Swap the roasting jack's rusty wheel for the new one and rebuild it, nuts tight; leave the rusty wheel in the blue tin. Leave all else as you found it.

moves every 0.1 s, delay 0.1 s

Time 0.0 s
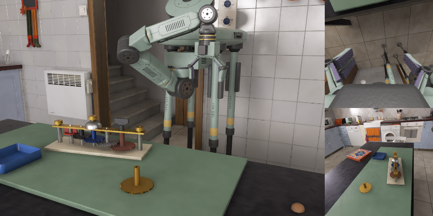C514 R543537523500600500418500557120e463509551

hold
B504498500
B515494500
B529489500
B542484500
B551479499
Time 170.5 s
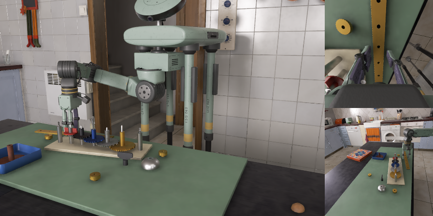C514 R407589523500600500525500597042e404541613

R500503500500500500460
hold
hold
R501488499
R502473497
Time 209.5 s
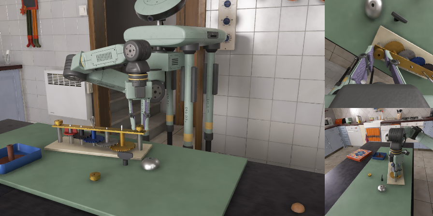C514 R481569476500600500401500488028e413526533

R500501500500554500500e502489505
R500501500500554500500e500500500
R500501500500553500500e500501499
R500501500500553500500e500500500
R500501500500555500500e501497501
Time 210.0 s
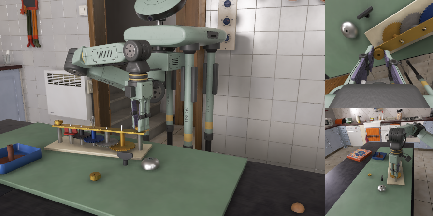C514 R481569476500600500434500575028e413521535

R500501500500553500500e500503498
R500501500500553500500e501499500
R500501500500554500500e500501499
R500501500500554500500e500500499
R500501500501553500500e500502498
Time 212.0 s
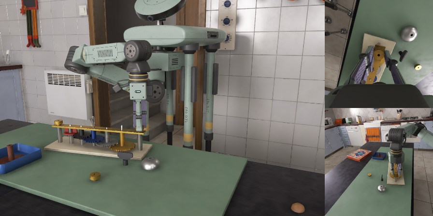C514 R481569476500600500492500400028e414519536

hold
hold
hold
R500500500500500500500
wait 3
R500500500500476500510
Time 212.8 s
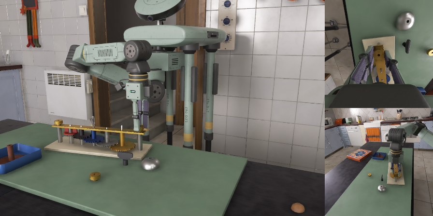C514 R481569476500600500464500407028e414518536

R500500500500453500508
R500500500500443500500e494527488
R500500500500444500500
R500500500500443500500e498515493
R500500500500443500500e499507497
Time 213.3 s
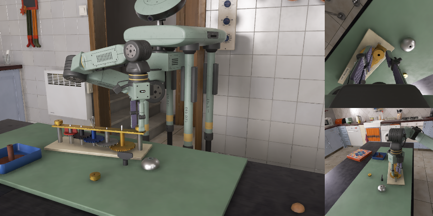C514 R481569476500600500547500412036e413527532

R500500500500444500500e500501499
R500501500500444500500e500501499
R500501500500442500500e500496502
R500500500500442500500
R500499500500443500500e500499501
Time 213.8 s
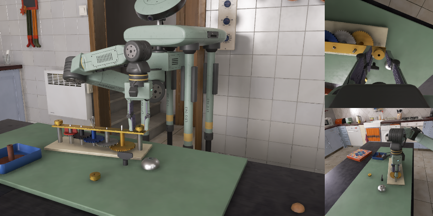C514 R481569476500600500600500497036e412529531

R500500500500444500500e500501500
R500500501500443500500e500497502
R500501500500442500500e500500500
R500500500500443500500e500498501
R500500500500443500500e500502499
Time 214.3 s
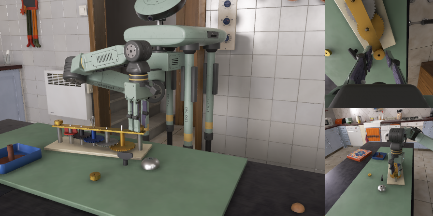C514 R481569476500600500554500584036e412529531

R500500500500443500500e500500500
R500500500500443500500e500502499
R500500500500443500500e500500500
R500500500500442500500e500498501
R499500500500443500500e500500500
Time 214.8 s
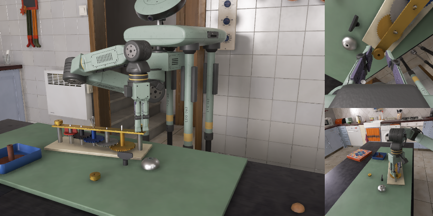C514 R481569476500600500453500589036e412529531

R500500500500443500500e500500500
R500500500500442500500e500501500
R500500500500443500500e501497501
R500500500500443500500e500502499
R500500500500443500500e500503498
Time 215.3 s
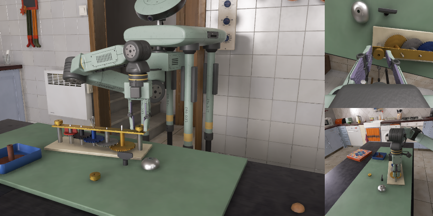C514 R481569476500600500400500504036e412529531

R500500500500443500500e500505497
R500500500500450501487
R500500500500489501500
R500500499500532500500e501485507
R500500500500553500500
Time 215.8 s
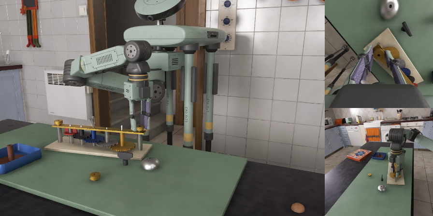C514 R481569476500600500415500448029e412531530

R500500500500556500500
R500500500500557500500
R500500500500558500500e502489506
R500500500500558500500e501494504
R500500500500558500500e500499501
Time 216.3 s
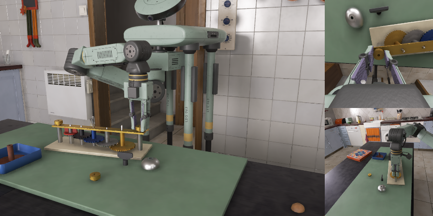C514 R481569476500600500411500546028e413521535

R500500500500558500500e500500500
R500500500500557500500e500500500
R500500500500557500500e500502499
R500500500500558500500e500500500
R500500500500557500500e500501499
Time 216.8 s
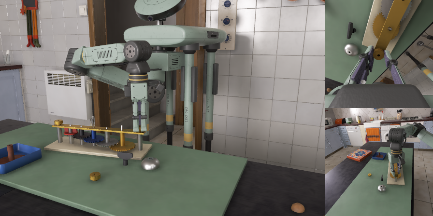C514 R481569476500600500495500600028e413521535

R500500500500558500500e500501499
R500500500500557500500e501499500
R500500500500558500500e500501499
R500500500500557500500e500501499
R500500500500557500500e500501499
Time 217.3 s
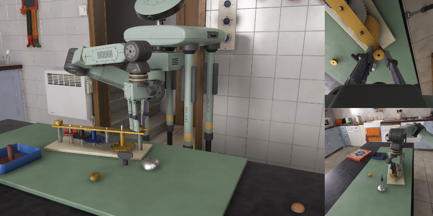C514 R481569476500600500584500553028e413521535

R500500500500557500500e500502499
R500500500500557500500e501498500
R500500500500557500500e501498500
R499500500500557500500e501497501
R499500500500557500500e500501500
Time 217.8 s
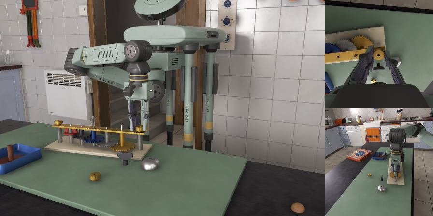C514 R481569476500600500589500454028e414521535

R499500500500557500500e500499501
R500500500500557500500e500501499
R500500500500557500500e500497502
R499500500500556500500e500498502
R499500500500554500500
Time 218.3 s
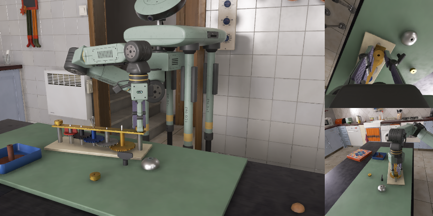C514 R481569476500600500505500400028e414520535

R499500500500534500500
R500500500500513500500
Re499502499
R500500500500500500500
hold
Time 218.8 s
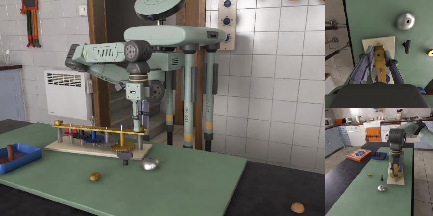C514 R481569476500600500465500406028e415517537

R500500500500496500510
R500500500500477500509
R500500500500456500500
R500500500500445500500e495526488
R500500500500443500500
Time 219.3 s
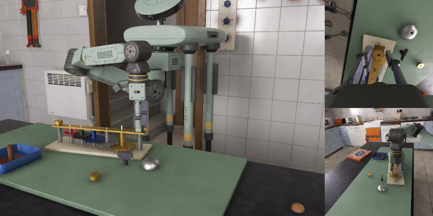C514 R481569476500600500507500400037e413521535

R500500500500443500500
R501500500500442500500e499509495
R501500500500444500500e500497501
R500500500500444500500e500497501
R500500500500443500500e500499501
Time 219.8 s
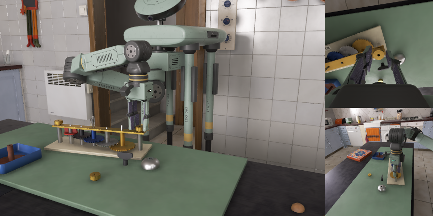C514 R481569476500600500589500455037e412529531

R500501500500442500500e500502499
R500500500500443500500e500500500
R500500500500442500500e500500500
R499500500500442500500e500497502
R500500500500442500500e499502500
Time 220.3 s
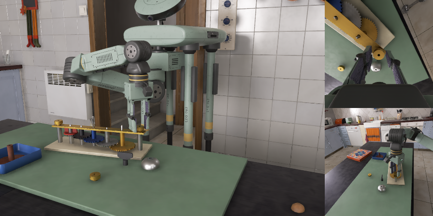C514 R481569476500600500583500555037e412529531

R500500500500442500500e500499501
R500500500500443500500e499504499
R500500500500444500500e499500501
R500500500500442500500e500500500
R500500501500442500500e500497502
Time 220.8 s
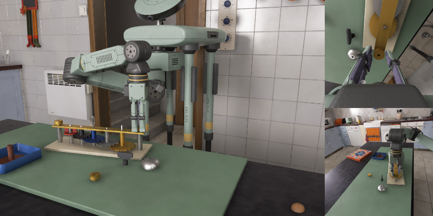C514 R481569476500600500494500600037e412530531

R500500500500442500500e500502499
R499500500500442500500e500500500
R500500500500443500500e500502499
R500500500500443500500e500499500
R500500500500443500500e501496501
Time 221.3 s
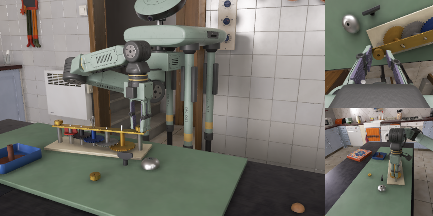C514 R481569476500600500411500545037e412530531

R500500500500443500500e500500500
R500500500500442500500
R500500499500443500500e500508495
R500500499500451500487e500500500
R500499500500489500500
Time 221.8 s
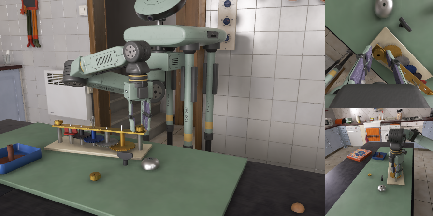C514 R481569476500600500416500446037e412532530

R500500500500531500500
R500500501500553501500
R500500500500558501500e504472513
R500500500500559500500e503481509
R500500500500557500495e501491505
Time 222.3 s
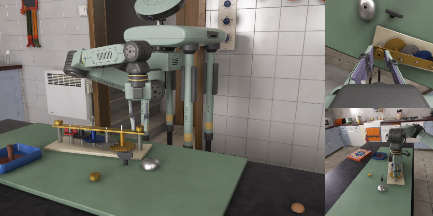C514 R481569476500600500400500506028e413523534

R500500500500557500500e501496502
R500500500500557500500e501496502
R500500500500558500500e500502499
R500501500500557500500e500501499
R500501500500557500500e500501499
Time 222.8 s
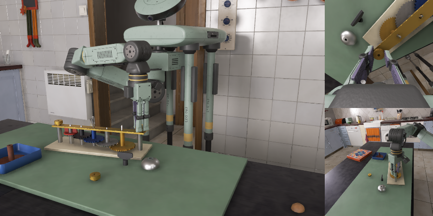C514 R481569476500600500455500589028e413521535

R500501500500558500500e500502499
R500501500500558500500e501500500
R500501500500557500500e500502498
R500501500500557500500e500500499
R500501500500557500500e500501499
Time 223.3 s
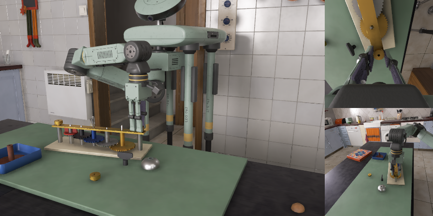C514 R481569476500600500555500584028e413521535

R500501500500558500500e501497501
R500501500500556500500e501498501
R500501500500556500500e500501499
R500501500500557500500e500500500
R500501500500558500500e500501499
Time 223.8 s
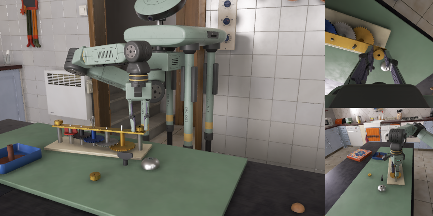C514 R481569476500600500600500495028e414521535

R500501500500559500500e500500500
R500501500500558500500e499503499
R500501500500557500500e499503499
R500501500500557500500e500499501
R499501500500558500500e500498502
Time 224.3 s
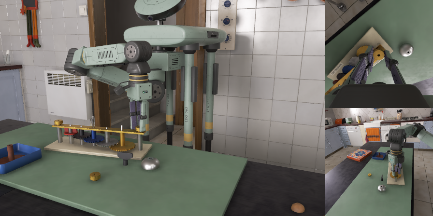C514 R481569476500600500545500411028e414521535

R499501500500557500500e500496503
R499501500500553500500
R499501500500534500500
hold
hold
